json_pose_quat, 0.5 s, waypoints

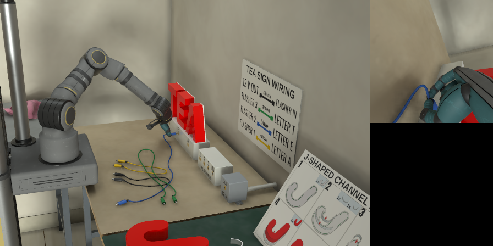R 533 235 36, 39 -2 -92, 6 100 0, 0, tips 14 30 90, 16 45 92, 5 38 53. Base. Camera -18 -1535 839, 31 88 -37, 95 -32 2
{"arm": {"position": [0.533, 0.235, 0.036], "rotation": [0.201, 0.028, 0.979, -0.006], "gripper": 0.000, "thumb": [0.014, 0.030, 0.090], "index": [0.016, 0.045, 0.092], "middle": [0.005, 0.038, 0.053]}, "base": [0.000, 0.000, 0.000]}

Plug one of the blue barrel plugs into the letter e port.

{"arm": {"position": [0.527, 0.235, 0.036], "thumb": [0.015, 0.034, 0.089], "index": [0.016, 0.041, 0.090], "middle": [0.005, 0.037, 0.056]}}
